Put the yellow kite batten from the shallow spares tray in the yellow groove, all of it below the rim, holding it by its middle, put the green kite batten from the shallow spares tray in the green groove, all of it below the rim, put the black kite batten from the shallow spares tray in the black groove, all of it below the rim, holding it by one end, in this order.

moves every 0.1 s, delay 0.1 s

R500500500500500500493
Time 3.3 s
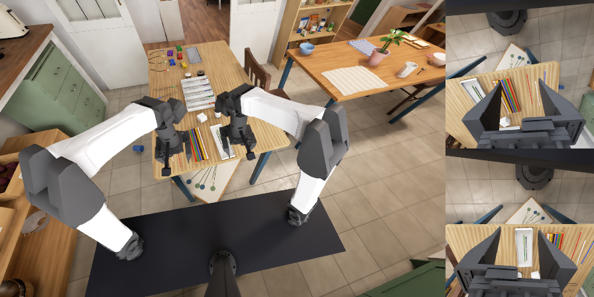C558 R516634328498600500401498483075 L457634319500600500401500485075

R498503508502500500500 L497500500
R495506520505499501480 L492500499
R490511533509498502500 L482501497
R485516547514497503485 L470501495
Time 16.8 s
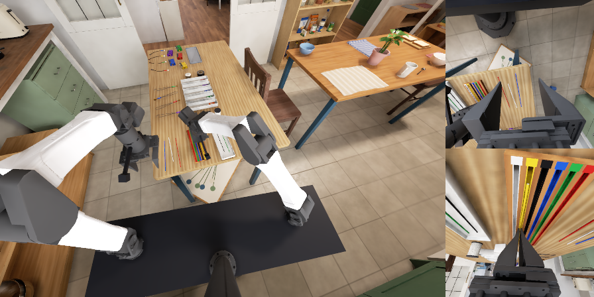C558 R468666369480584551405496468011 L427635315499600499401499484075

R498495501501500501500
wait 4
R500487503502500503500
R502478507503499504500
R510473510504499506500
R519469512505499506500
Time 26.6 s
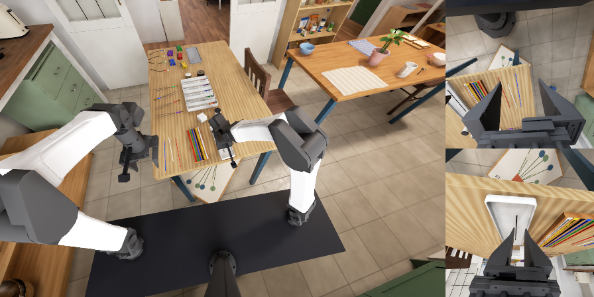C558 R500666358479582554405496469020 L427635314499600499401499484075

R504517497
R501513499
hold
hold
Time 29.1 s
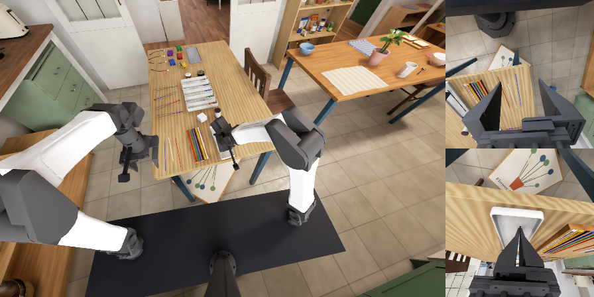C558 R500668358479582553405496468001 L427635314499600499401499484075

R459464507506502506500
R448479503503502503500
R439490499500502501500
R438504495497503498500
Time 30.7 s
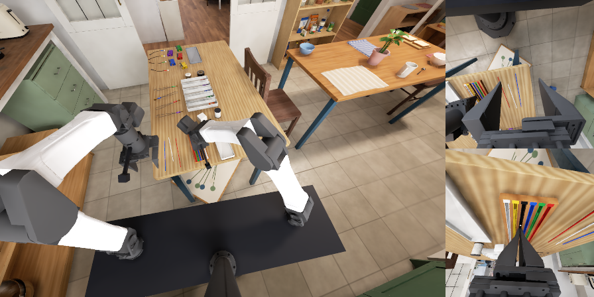C558 R469664357478582553405495468001 L427635314499600499401499484075

R500509499499501498500
R499513496
R500516496498501498500
R500518496498501497500
R501517496
hold
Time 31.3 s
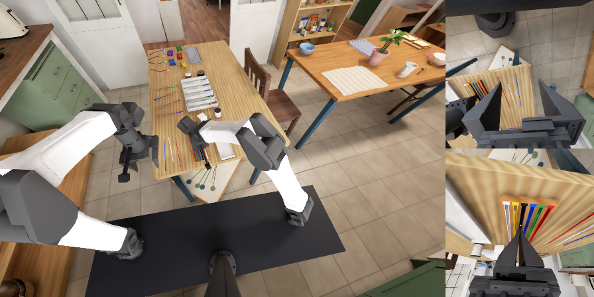C558 R469666357479583552405495469001 L427635314499600499401499484075

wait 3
R496494499501500501500
R493482501503500503500
R494491499501499502500
R496504497500499499500
R497510496499499498500
R498513496
R499513496
hold
R499513497499500498500
hold
hold
R498503499500500499510
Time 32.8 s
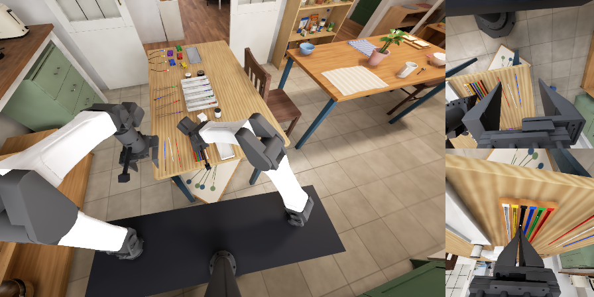C558 R469666357479583552405495468001 L427635314499600499401499484075

R497495501501500501508
R497493502
hold
hold
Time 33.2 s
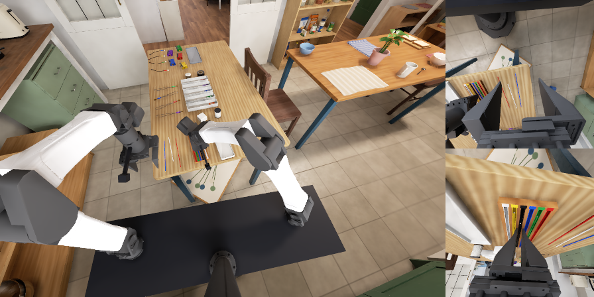C558 R469666357479583552405495468009 L427635314499600499401499484075

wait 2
R501484503
R506473504501500500516
R514464498500500500500
R522455490499499500539
R529444483
R538439476500499501527
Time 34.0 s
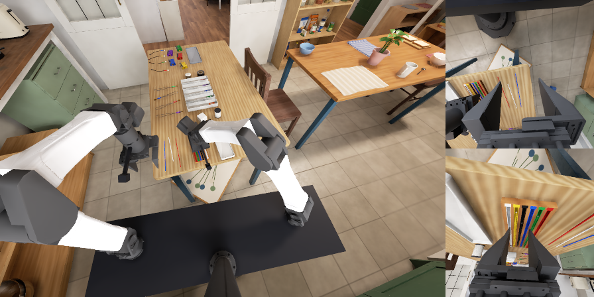C558 R470663357480583552405496469048 L427635314499600499401499484075

R546444470
R551452466
R553461464
R551468466
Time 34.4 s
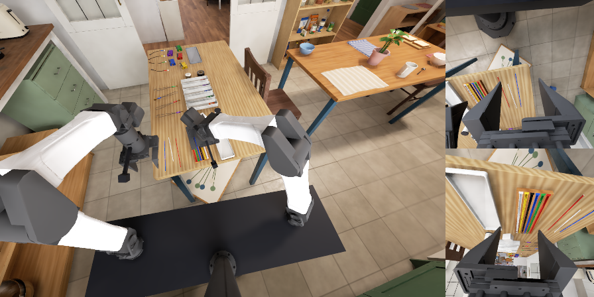C558 R480646350477581553405494469075 L427635314499600499401499484075

R541478473
hold
hold
hold
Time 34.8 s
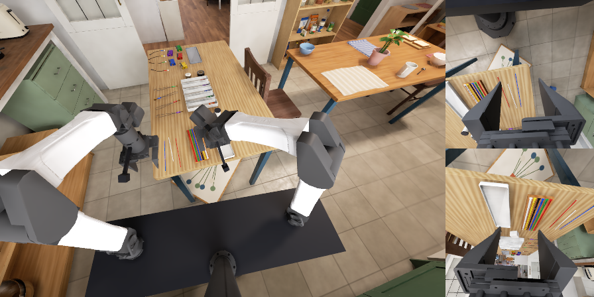C558 R489638344478582553405494469075 L427635314499600499401499484075

hold
hold
R507500496
hold
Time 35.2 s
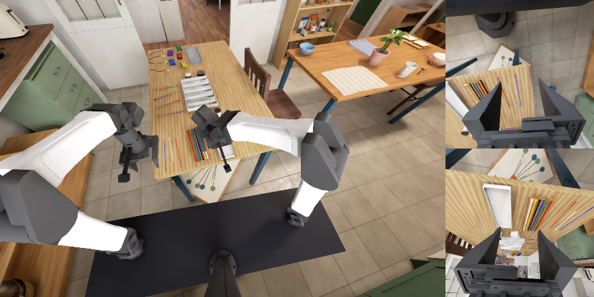C558 R490639343478582553405495469075 L427635314499600499401499484075

hold
hold
hold
hold
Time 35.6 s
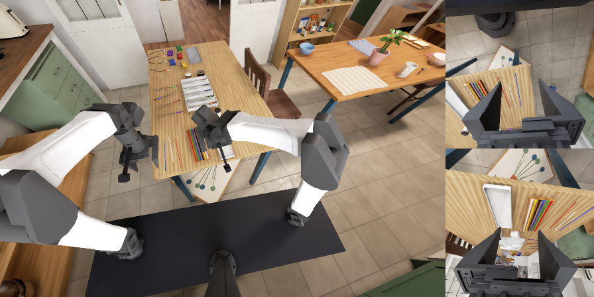C558 R490639343478582553405495469075 L427635314499600499401499484075

hold
hold
hold
hold
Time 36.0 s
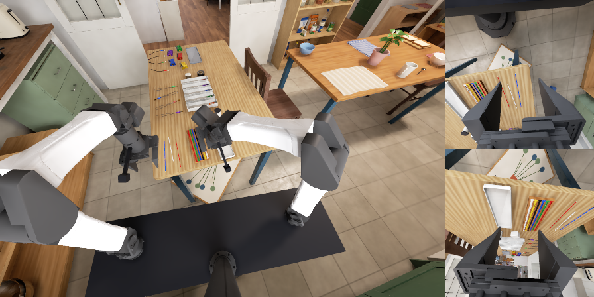C558 R490639343478582553405495469075 L427635314499600499401499484075

done
